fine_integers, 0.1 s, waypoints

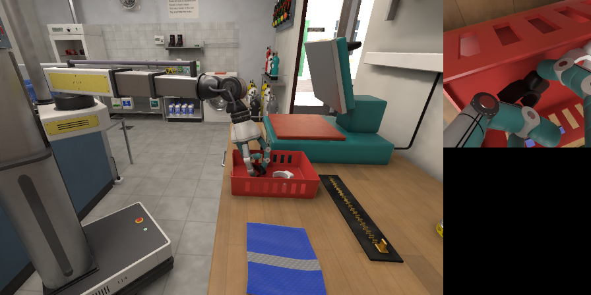R 388 -722 912, 3 -36 -93, 8 -93 36, 47, tips 0 29 102, 29 14 147, -30 16 148. Camera -57 -1094 1247, 58 69 -42, 76 -65 -1
38824,-72163,91218,27679,1239,256,4718,0,2861,10230,2885,1356,14720,-3044,1577,14806

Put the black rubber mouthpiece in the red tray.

38825,-72163,90618,27612,1269,347,3328,0,2853,10154,2130,1263,14538,-2200,1363,14630
